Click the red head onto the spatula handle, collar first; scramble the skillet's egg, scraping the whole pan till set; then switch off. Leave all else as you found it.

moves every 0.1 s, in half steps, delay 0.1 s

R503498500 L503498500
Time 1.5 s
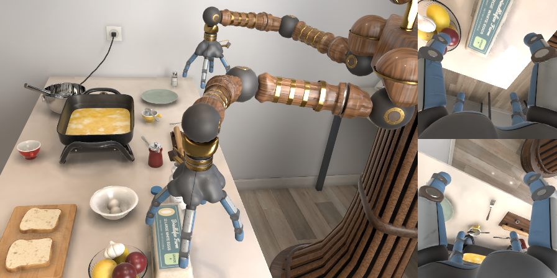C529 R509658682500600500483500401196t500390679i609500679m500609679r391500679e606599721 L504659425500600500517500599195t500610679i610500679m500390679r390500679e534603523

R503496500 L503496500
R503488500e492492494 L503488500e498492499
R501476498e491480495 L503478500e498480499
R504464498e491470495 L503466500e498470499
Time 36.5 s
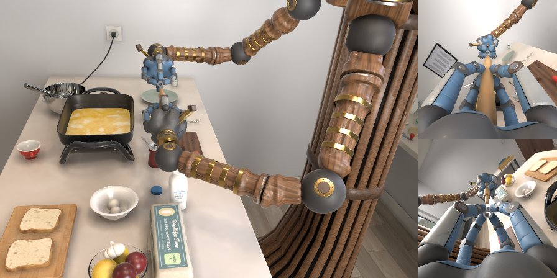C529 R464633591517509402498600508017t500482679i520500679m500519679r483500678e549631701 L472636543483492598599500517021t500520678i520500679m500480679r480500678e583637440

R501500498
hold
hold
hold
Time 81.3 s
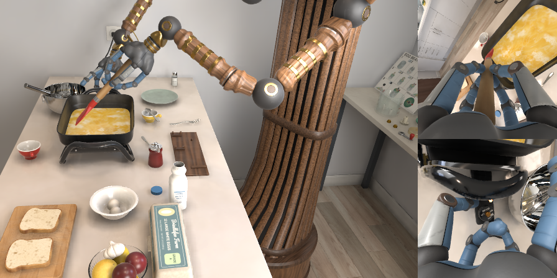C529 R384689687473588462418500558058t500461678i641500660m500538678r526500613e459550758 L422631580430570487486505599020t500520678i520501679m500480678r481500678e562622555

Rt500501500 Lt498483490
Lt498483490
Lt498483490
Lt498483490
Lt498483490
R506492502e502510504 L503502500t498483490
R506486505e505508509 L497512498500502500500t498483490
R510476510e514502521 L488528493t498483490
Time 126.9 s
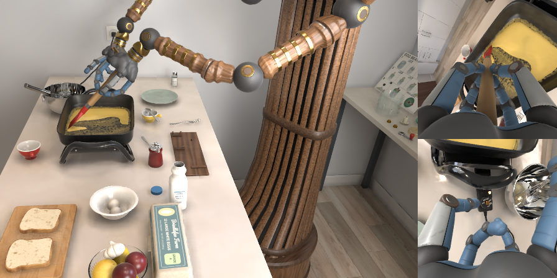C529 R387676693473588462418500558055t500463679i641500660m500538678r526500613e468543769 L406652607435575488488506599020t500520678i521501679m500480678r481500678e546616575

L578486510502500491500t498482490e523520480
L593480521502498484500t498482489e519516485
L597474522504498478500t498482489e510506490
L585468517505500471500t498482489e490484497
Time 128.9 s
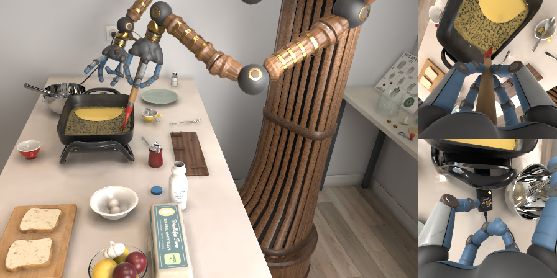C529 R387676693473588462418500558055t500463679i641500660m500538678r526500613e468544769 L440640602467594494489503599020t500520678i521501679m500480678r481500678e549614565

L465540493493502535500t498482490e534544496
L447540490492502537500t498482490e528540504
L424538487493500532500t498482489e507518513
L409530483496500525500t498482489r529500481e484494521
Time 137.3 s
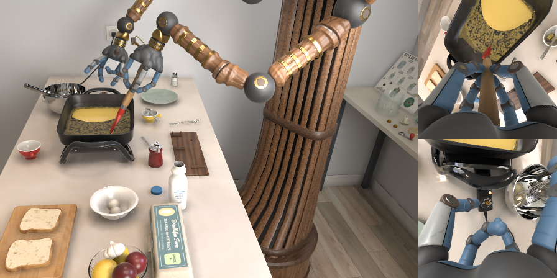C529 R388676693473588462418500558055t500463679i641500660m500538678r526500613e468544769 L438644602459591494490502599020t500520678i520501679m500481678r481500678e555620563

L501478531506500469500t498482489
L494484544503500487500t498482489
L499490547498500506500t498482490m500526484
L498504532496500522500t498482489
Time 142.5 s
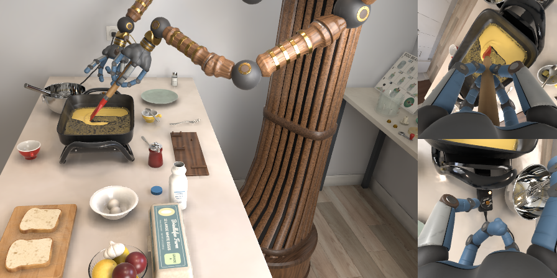C529 R388676693473588462418500558055t500463679i641500660m500538678r526500613e468544769 L414650628440579488489506599020t500521678i520501679m500481678r481500678e544616581

L431508498499502512500t498482489
L451502518t498482489
L479500537t498482489
L505494546t498482489e486484532
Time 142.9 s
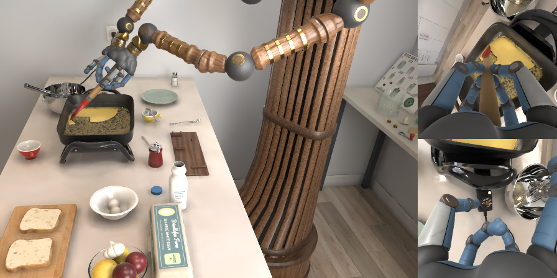C529 R387676693473588462418500558055t500463679i641500660m500538678r526500613e468543769 L400653629435575488489507599020t500521678i520501679m500481678r481500678e539611589

L536492542501500498500t498482489e495498509
L565486527502500494500t498484491i474500485m500522487r526500484e510518490
L585482517503500487500t498487493i478500487m500519489r522500487e516522482
L596476516503500482500t498485491i475500485m500522487r526500483e513516483
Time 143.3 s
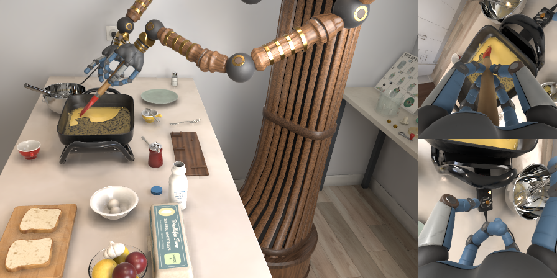C529 R387676693473588461418500558055t500463679i641500660m500538678r526500613e468543769 L409651637437577488489506599020t500521678i521501679m500481678r481500678e540612589

L593472516504500475500t498483490i472500483m500525485r529500481e503502492
L580464514506500466500t498482489i471500482m500526484r530500480e485478506
L560462511506498462500t498482489e471456518
L541464509508498460500t498482489r529500481
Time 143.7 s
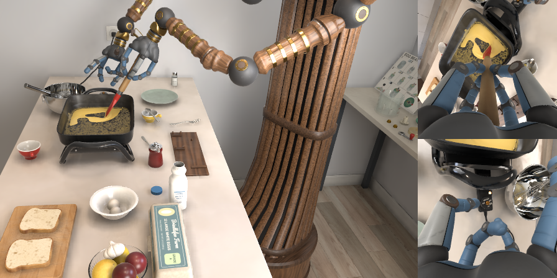C529 R388676693473588462418500558055t500463679i641500660m500538678r526500613e468544769 L428645640453588491490504599020t500521678i520501679m500481678r481500678e542614586

L523470515507500465500t498482489
L505478529504500475500t498482489
L496488542502500491500t498482489
L493492545498500509500t498482489
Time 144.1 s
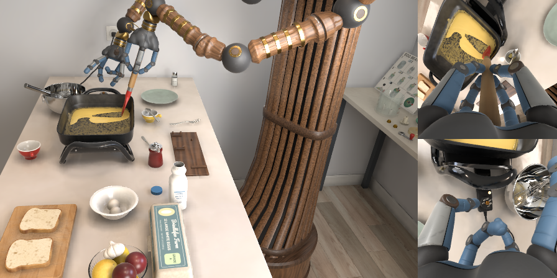C529 R387676693473588462418500558055t500463679i641500660m500538678r526500613e468544769 L432641645473596495491503600020t500521678i520501679m500481678r481500678e535604592

L490504533496500522500t498482489
L484520511494500528500t498487493i478500488m500518490r522500487
L472530494494500531500t498487492i478500487m500519489r523500486
L459536488494502534500t498485491i475500485m500522487r526500483e517530488
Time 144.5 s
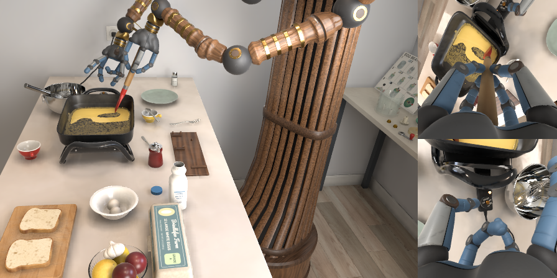C529 R388676693473588462418500558055t500463679i641500660m500538678r526500613e468543768 L427643651458590491490505599021t500521678i521501679m500480678r481500678e536607595

L443536486494502531500t498483490i472500483m500525485r528500481e508514496
L427528484496500525500t498482490i471500482m500526484r530500480e495496514
L423518486498500519500t498482490e486482527
L428512485497500513500t498482490r529500481e483472532
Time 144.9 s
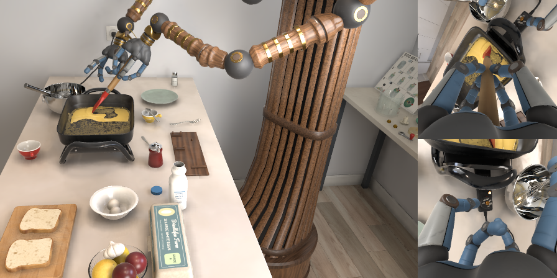C529 R388676693473588462418500558055t500463679i641500660m500538678r526500613e468544768 L412650648441580488489506599020t500521678i521501679m500481678r481500678e538611594

L444508487498500509500t498482490
L465504490500500507500t498482490
Lt498482490
L510504497t498482489r528500482
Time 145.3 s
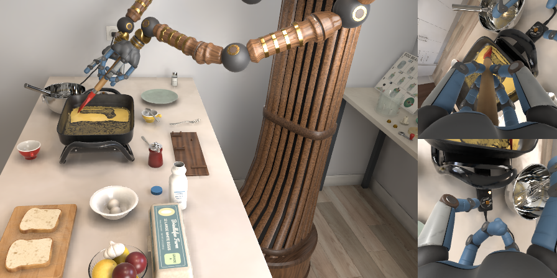C529 R388676693473588462418500558055t500463679i641500660m500538678r526500613e468543769 L401651646436576487488507599020t500521678i521501679m501481678r481500677e535606600

L532500502502502497500t498482489
L554492509503502492500t498484491i474500484m500522487r525500484
L573482513503500490500t498487492i478500487m500519489r522500486
L586478516502498484500t498485491i475500485m500522487r526500483e508508483
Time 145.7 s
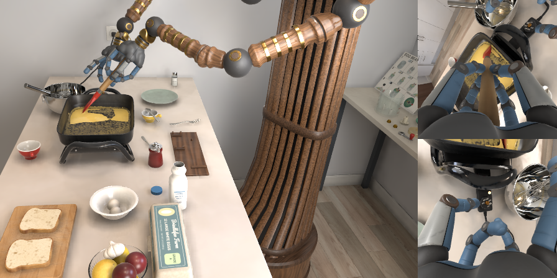C529 R387677693473588462418500558055t500463679i641500660m500538678r526500613e468544768 L409651647438578489490506599020t500521678i521501679m500481678r481500678e537610596

L585472517504500478500t498483490i472499483m500524485r529500481
L573468513505500471500t498482489i471499482m500526484r530500480
L555468510506500466500t498482490
L540470508506500466500t498482490r529500481
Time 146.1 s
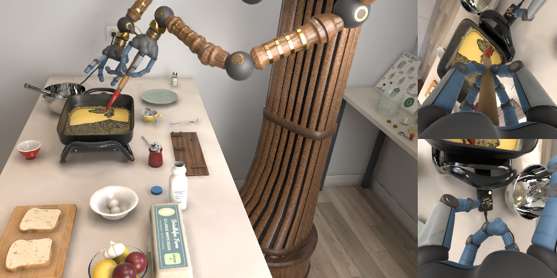C529 R388676693473588462418500558055t500463679i641500660m500538678r526500613e468543769 L426645650452587491490504599020t500521678i520501679m500481678r481500678e539612593

L526472495504500468500t498482490
L521476473505500471500t498482489
L519480459503500482500t498482489r530500480
L520484455501498498500t498482489e501496473
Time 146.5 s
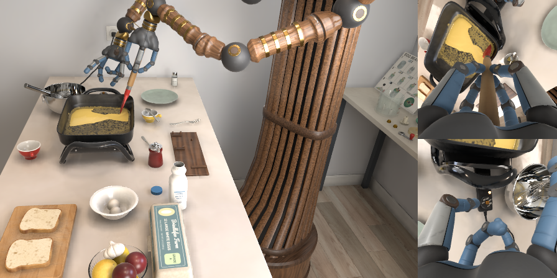C529 R387676693473588462418500558055t500463679i641500660m500538678r526500613e468543769 L431641647471596495491503600020t500521678i520501679m500481678r481500678e535604595

L516488467499500504500t498482490r529500481
L508494483t498482490i471500482
L504498498t498482490
Lt498482490
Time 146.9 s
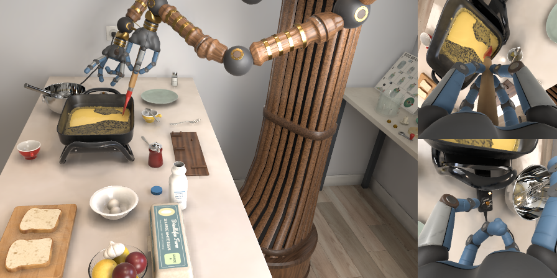C529 R388676693473588462418500558055t500463679i641500660m500538678r526500613e468543769 L433639641470595495491503600020t500521678i521501679m500481678r481500678e536606589

L503496502t498482489
Lt498482489
Lt498482489
Lt498482490
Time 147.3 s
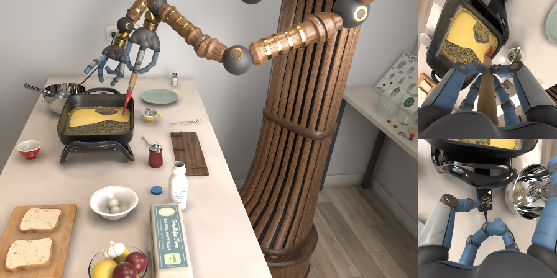C529 R387676693473588462418500558055t500463679i641500660m500538678r526500613e468543769 L433639642470595494491503600020t500521678i521501679m500481678r481500678e536605589

Lt498482490
L504498501499500502500t498482490
L494510501496498512500t498482489
L482526497495498526500t498482489
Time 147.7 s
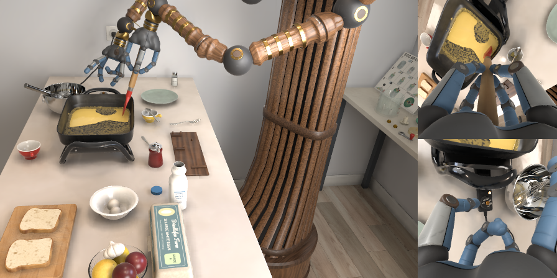C529 R387676693473588462418500558055t500463679i641500660m500538678r526500613e468543769 L432640641469595494491504600020t500521678i521501679m500481678r481500678e536605589

L468536493493500535500t498482490
L450538489492500537500t498482490
L431538485493500532500t498482490
L413532481495500526500t498482490e492492517
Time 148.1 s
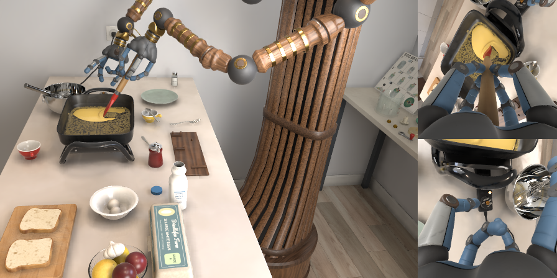C529 R388676693473588462418500558055t500463679i641500660m500538678r526500613e468543769 L422647639447584489489506599020t500521678i520501679m500481678r481500678e541613587

L409520481497500520500t498482489r530500480e479472524
L416512481499500514500t498482489e474466533
L441508475500502510500t498482490r529500481e482476524
L469504458500502507500t498482489e492486501
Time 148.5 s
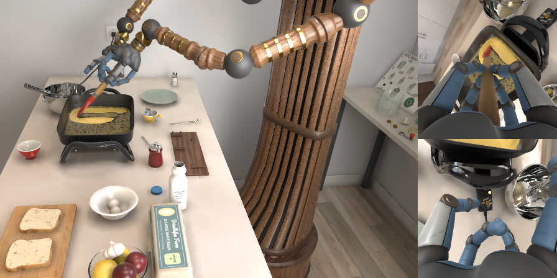C529 R387676693473588462418500558055t500463679i641500660m500538678r526500613e468544769 L402652636437576487488507599020t500521678i520501679m500481678r481500678e538610592

L501498453t498482489
L527494455501500498500t498482490
L554492476501500496500t498482490
L573486500500500493500t498482490
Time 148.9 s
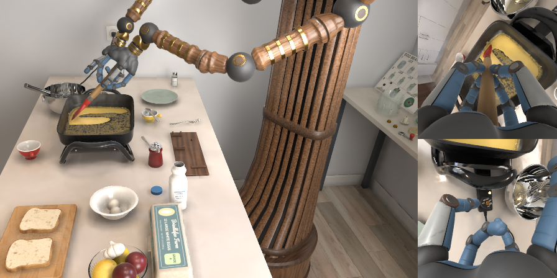C529 R387676693473588462418500558055t500463679i641500660m500538678r526500613e468543768 L403652626436576488489507599020t500520678i520501679m500481678r481500678e540611587

L588482517503498487500t498482490e516518479
L597476522502498481500t498482490e509508482
L591472519504500472500t498482490e496492495
L576464516507500465500t498482490e480470507
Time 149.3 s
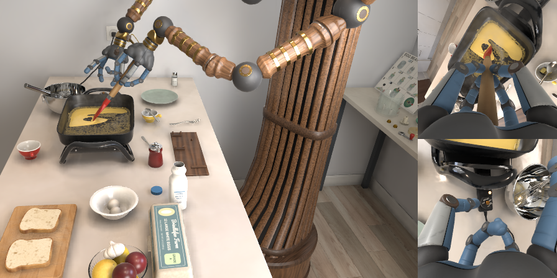C529 R388676693473588462418500558055t500463679i641500660m500538678r526500613e468544769 L423648629444582489489506599020t500521678i520501679m500481678r481500678e545617580

L555460510508500460500t498482490
L540466508508500460500t498482490
L522472491507498465500t498482489r530500480
L511478473505498471500t498482489
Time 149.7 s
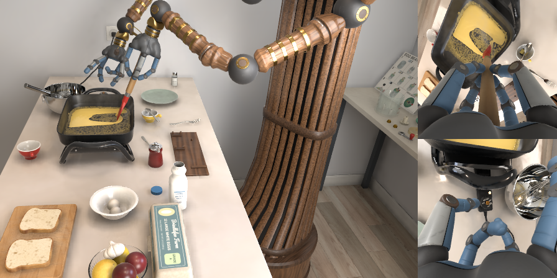C529 R387676693473588462418500558055t500463679i641500660m500538678r526500613e468544769 L434642631468594494491503600020t500521678i520501679m500481678r481500678e541611581

L512484459501500488500t498482489
L516492457498500506500t498482490
L508508466496500522500t498482490r529500481
L492522484493500532500t498482490
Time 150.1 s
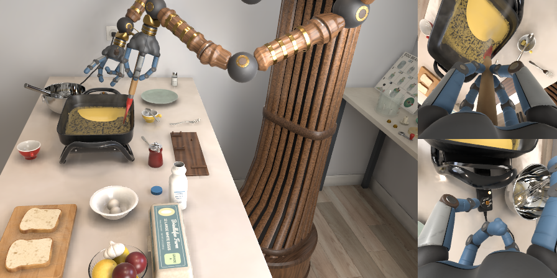C529 R387676693473588462418500558055t500463679i641500660m500538678r526500613e468543769 L436640622471596494490504599020t500520678i521501679m501481678r481500678e540608578

L469536494492500537500t498482490e531542486
L446540494492500537500t498482489r530500480e525534494
L429538488493500532500t498482489e511518506
L412530483495500526500t498482490e492496517
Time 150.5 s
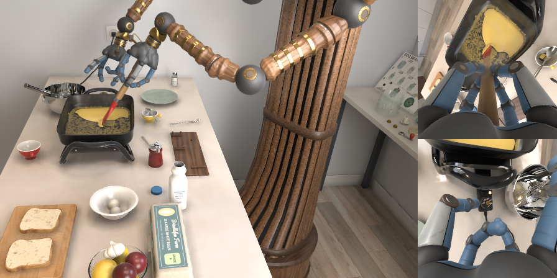C529 R388676693473588462418500558055t500463679i641500660m500538678r526500613e468544769 L426648620447584489489506599020t500520678i520501679m500481678r481500678e548618574

L409520481498500519500t498482490r529500481e477478523
L416514481499500514500t498482490e471470528
L441506472498502509500t498482489r530500480
L468502460498502506500t498482489
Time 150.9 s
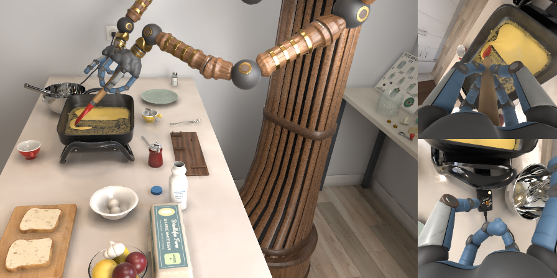C529 R387676693473588462418500558055t500463679i641500660m500538678r526500613e468544769 L406652616437577487488507599020t500520678i520501679m500481678r481500678e544615578

L500498454t498482490i471499482
L529496456502500501500t498482490r529500481
L554490476502500497500t498482490e522516469
L573488500502498491500t498482490
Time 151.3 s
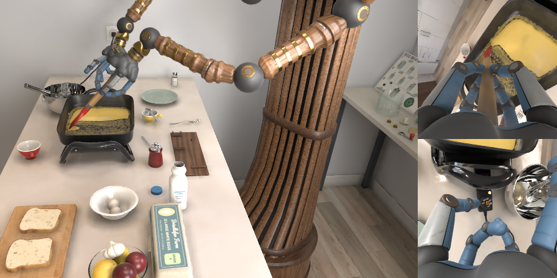C529 R387676693473588462418500558055t500463679i641500660m500538678r526500613e468543769 L407652606436576488489507599020t500520678i520501679m500480678r481500678e546616575

L588482517503498487500t498482490
L596478523503500482500t498482490
L590470521504500472500t498482490e497490490
L576464516505500464500t498482490e474464498
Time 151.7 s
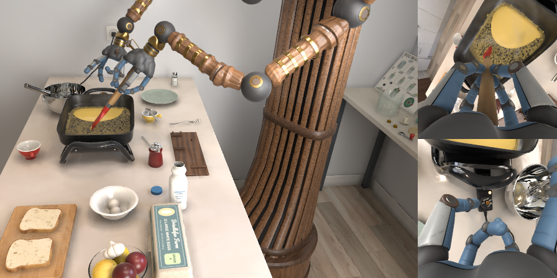C529 R388676693473588462418500558055t500463679i641500660m500538678r526500613e468544769 L426648610444582489489505599020t500520678i520501679m500480678r481500678e553622569

L555462510506500462500t498482490e460448510
L538464506508500460500t498482489
L523472493505500464500t498482489
L511480473505500471500t498482489
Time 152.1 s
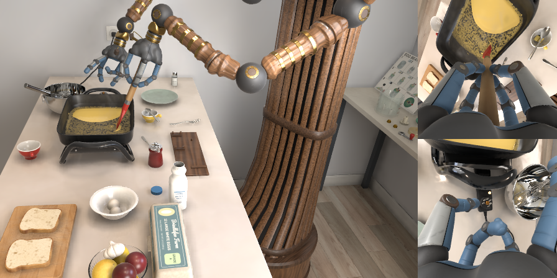C529 R387676693473588462418500558055t500463679i641500660m500538678r526500613e468544769 L438642611468594493491504599020t500520678i520501679m500480678r481500678e548614569

L510486460503500487500t498482489r530501480
L517490455500498507500t498482489
L517494468497498513500t498482490r529501481
Lt498482490i471500482
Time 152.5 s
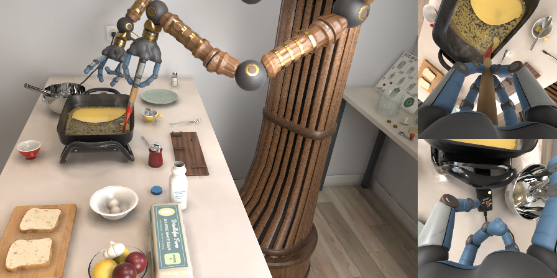C529 R387676693473588462418500558055t500463679i641500660m500538678r526500613e468543769 L440640603472596494490503599020t500520678i521501679m500480678r481500678e547611566

Lt498482490
Lt498482489
Lt498482489
Lt498482489
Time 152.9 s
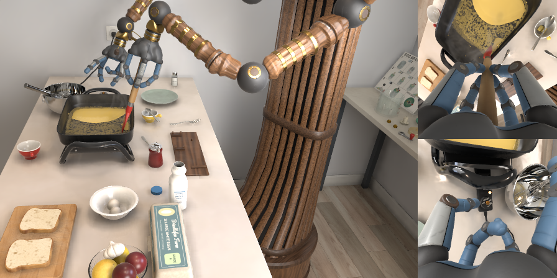C529 R387676693473588462418500558055t500463679i641500660m500538678r526500613e468544769 L440639602471595494490504599020t500520678i521501679m500480678r481500678e548612565

L507496498t498482490
L508496496t498482490
Lt498482489
Lt498482489
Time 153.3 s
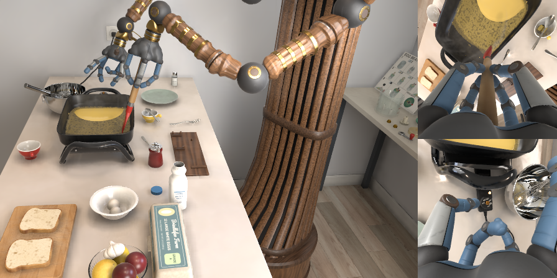C529 R388676693473588462418500558055t500463679i641500660m500538678r526500613e468543769 L440639602471595494490504599020t500520678i521501679m500480678r481500678e549612565

Lt498482489
Lt498482489
Lt498482489
Lt498482489
